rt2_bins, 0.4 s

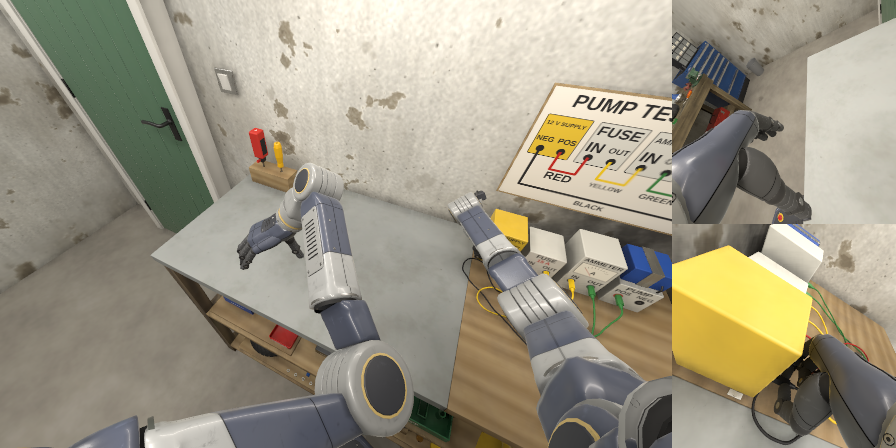R 562 -493 32, 11 -11 -99, -53 -84 4, 0, tips 16 37 106, 18 58 109, 6 45 62, -10 43 56, -22 42 51. L 497 113 197, 1 -1 -100, -3 -100 1, 96, tips 15 12 123, 21 -106 124, 4 -106 125, -13 -107 122, -28 -104 102. Base. Camera 111 -6 686, 70 -4 -72, -6 -100 0

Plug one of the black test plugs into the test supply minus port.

0 124 128 126 128 128 128 250 124 109 140 124 148 143 128 128 128 128 128 128 128 128 128 128 128 128 128 128 128 0 128 128 128 128 128 128 128 128 128 128 128 128 128 128 128 128 128 128
